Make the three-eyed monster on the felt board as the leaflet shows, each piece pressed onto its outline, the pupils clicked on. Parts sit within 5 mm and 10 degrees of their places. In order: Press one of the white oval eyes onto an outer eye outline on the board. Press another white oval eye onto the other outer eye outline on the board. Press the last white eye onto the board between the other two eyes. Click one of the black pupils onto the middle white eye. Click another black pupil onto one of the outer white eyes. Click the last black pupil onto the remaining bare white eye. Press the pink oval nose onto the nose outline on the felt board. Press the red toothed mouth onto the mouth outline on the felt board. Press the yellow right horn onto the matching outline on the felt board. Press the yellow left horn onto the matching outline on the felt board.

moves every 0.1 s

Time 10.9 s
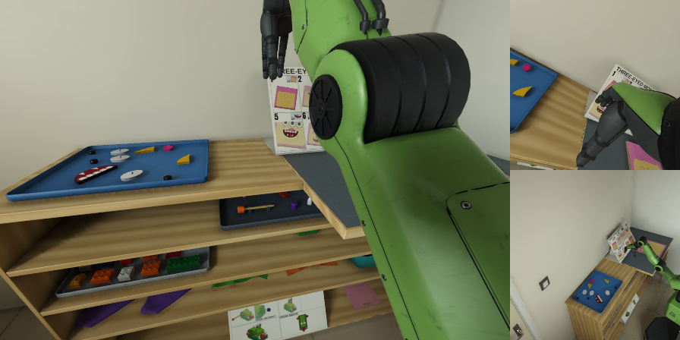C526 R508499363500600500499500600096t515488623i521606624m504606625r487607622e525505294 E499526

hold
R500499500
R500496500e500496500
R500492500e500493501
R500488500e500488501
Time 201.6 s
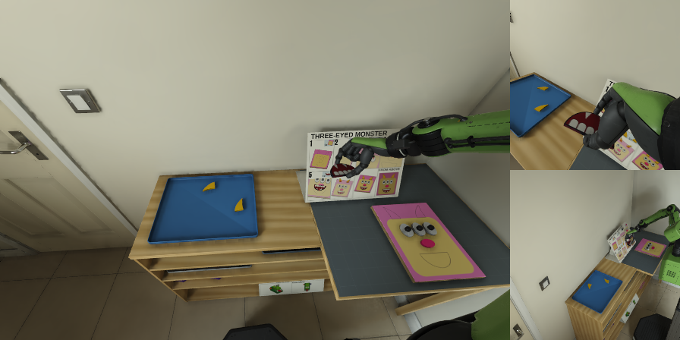C546 R568605355462592491471497596028t515516624i515574625m506544567r490541560e608520279 E493546

R498499500 B500500466
B500500476
B500500486
hold
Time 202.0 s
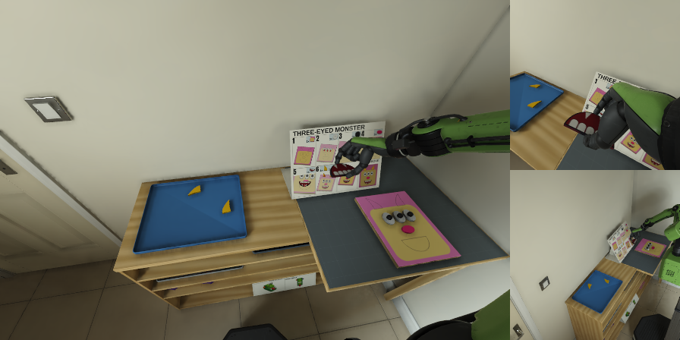C546 R568605355462592491471497596028t515516624i515574625m506544567r490541560e608520279 E493546

hold
hold
R499500500
hold
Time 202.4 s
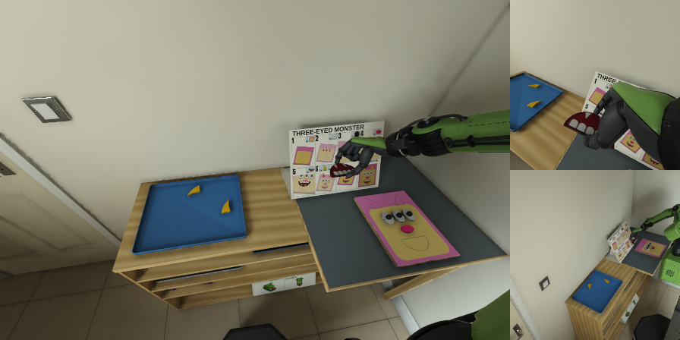C546 R568605355462592491471497596028t515516624i515574625m506544567r490541560e608520279 E493546

hold
hold
R503504501501503501500
R507509501502507502500
R512516502504512503500
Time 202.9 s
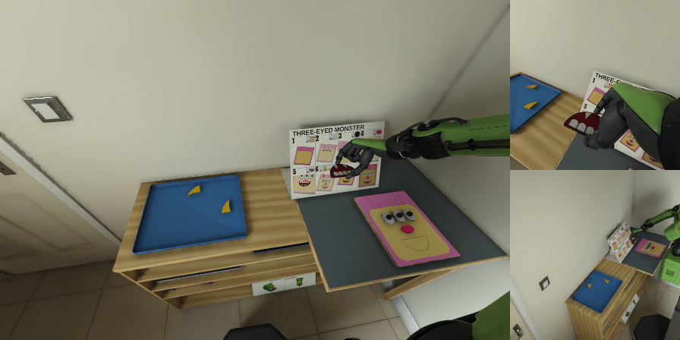C546 R569607355460592494476496597028t515516624i515574625m506544567r490541560e610522278 E493546

R516520502505515503500
R519522501505517503500
R520522499505518504500
R520521498505519504500
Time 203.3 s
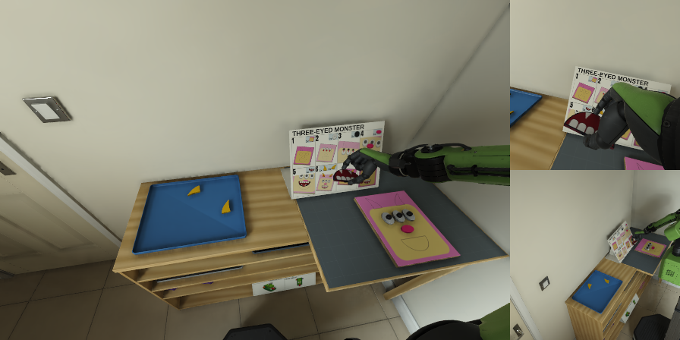C546 R576615356456589510499488599028t515516624i515574625m506544567r490541560e617532272 E493546

R520520497505519503500
R520519496505519502500
R520518495504519502500
R520517494504519502500
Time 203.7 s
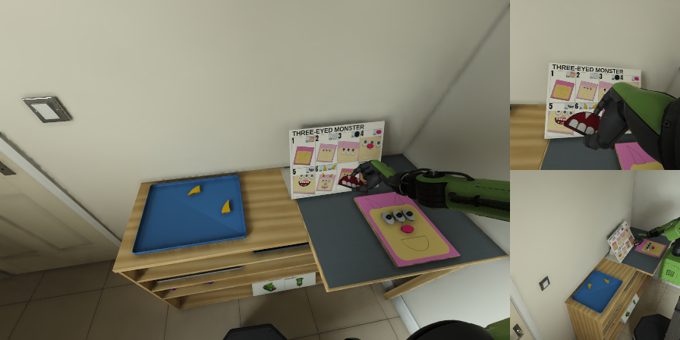C546 R584623355458586528526482595028t515515624i515574625m506544567r490541560e622546263 E493546

R520516493504519502500
R519515492504520502500
R519514492503520502500
R519514492502519502500
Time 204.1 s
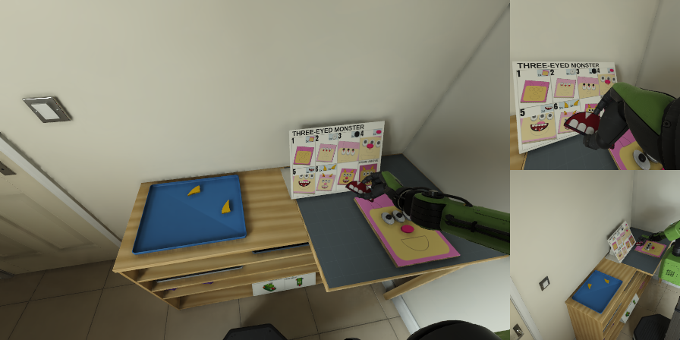C546 R593629353465583543552479583028t515515624i515574625m506544567r490541560e625560253 E493546

R520514492502519502500
R519513492502520502500
R518512493502520502500
R518512493501520502500
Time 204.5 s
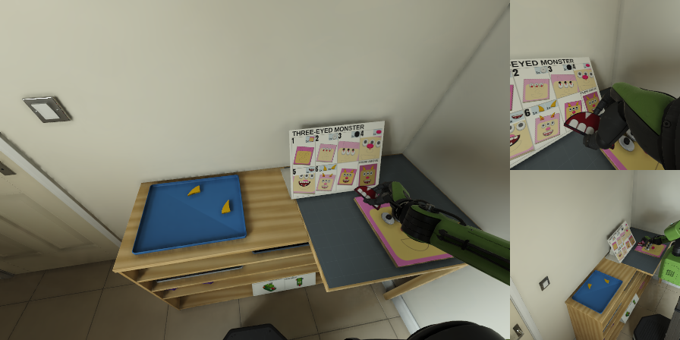C546 R601635350476581554573479565028t515515624i515574625m506544567r490541560e623575245 E493546

R518511494500519502500
R518510494500519502500
R517510495500520503500
R517510496499520503500
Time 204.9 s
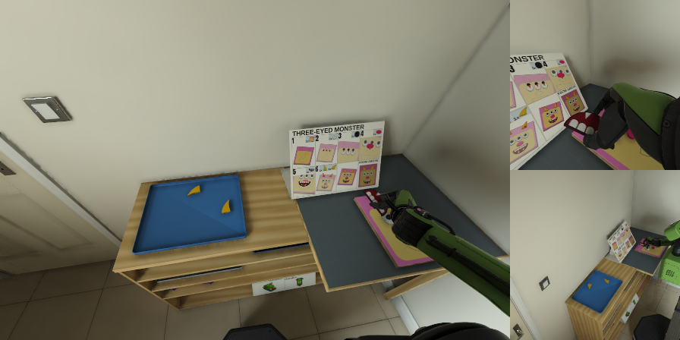C546 R609639348489580559589482542028t515515624i515574625m506544567r490541560e618589242 E493546

R516509496499519503500
R516508497498519503500
R516507497498520503500
R516507497497520503500
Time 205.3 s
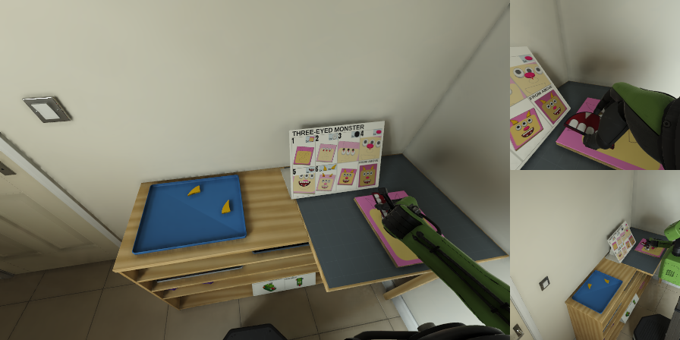C546 R616643346501581558598487517028t515515624i515574625m506544567r490541560e612600243 E493546

R517506497497519503500
R516506497497519504500
R516505497497519504500
R515505497496519504500
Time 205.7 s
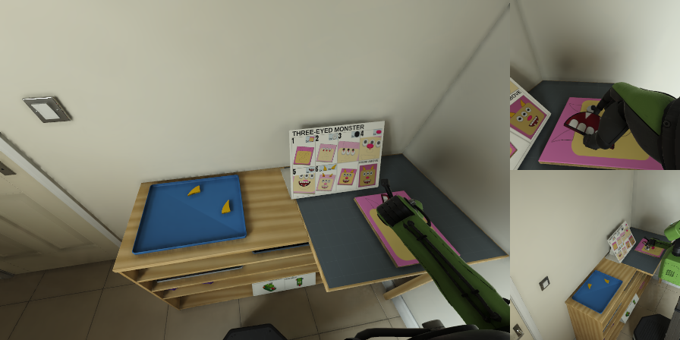C546 R623646345512584553599492490028t515515624i515574625m506544567r490541560e606608249 E493546

R515505497496519504500
R514504497496519504500
R514504496496519504500
R514503496495518504500
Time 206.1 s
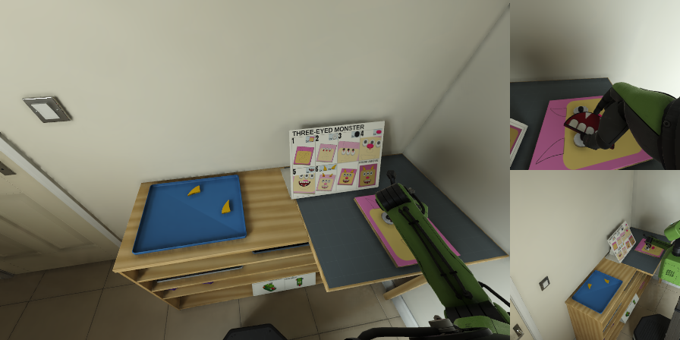C546 R630648343519588544593497464028t515515624i515574625m506544567r490541560e601611258 E493546

R514503496495519505500
R513503495496519505500
R512503495496519505500
R512503493495518505500
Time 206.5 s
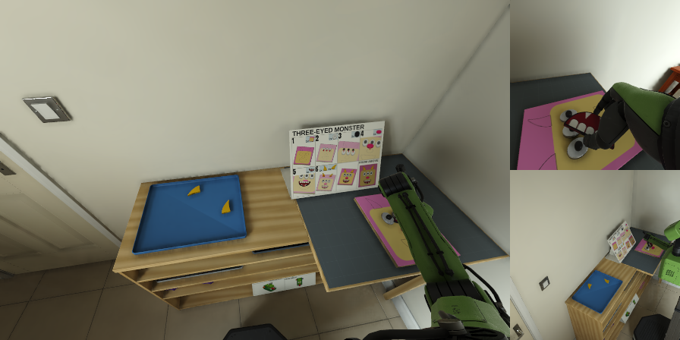C546 R635650341523592532581501441028t515516624i515574625m506544567r490541560e597611267 E493546

R512502493495518505500
R510502492496518505500
R509502492496518505500
R509502491496518505500
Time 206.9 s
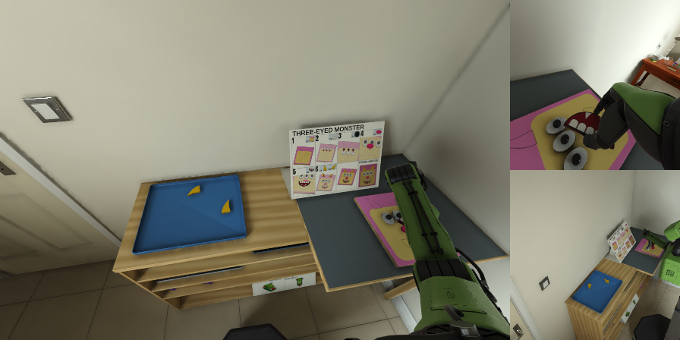C546 R639651338523595520563502422028t515515624i515574625m506544567r490541560e594608277 E493546

R508503490495519505500
R506503488495519505500
R505504487495518505500
R504504486495518505500
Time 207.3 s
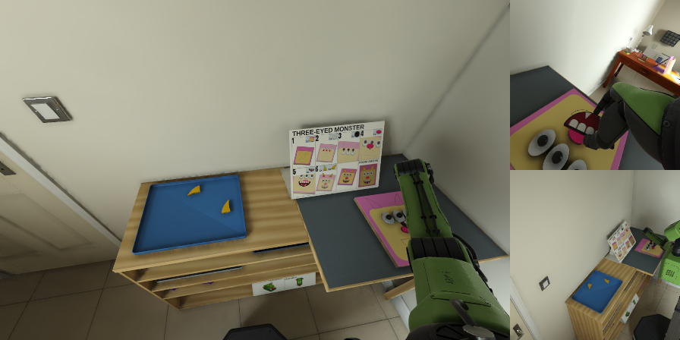C546 R642653333519598508540500408028t515516624i515574625m506544567r490541560e593602286 E493546

R502505484495518505500
R500506483495518504500
R498506483495517503500
R497505485496514503500
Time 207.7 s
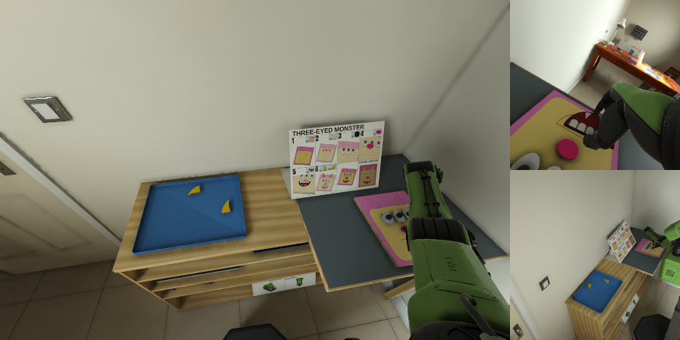C546 R642656326513599497516495401028t515515624i515574625m506544567r490541560e592595293 E493546

R496504489497510502500
R498502494
hold
R500500499
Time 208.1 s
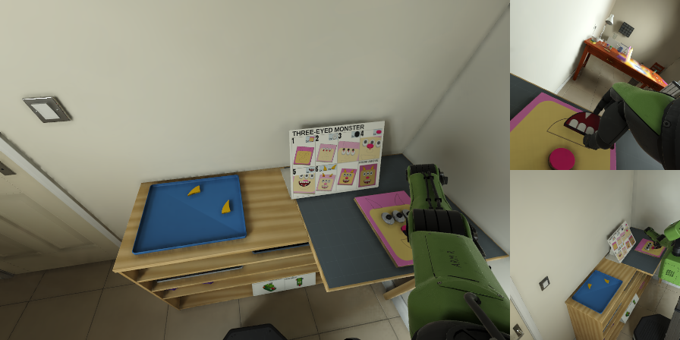C546 R641657323511599493507493401028t515515624i515574625m506544567r490541560e592593295 E493546

hold
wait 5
R503503499501499498500
R506506499502497495500
R510512499503494491500
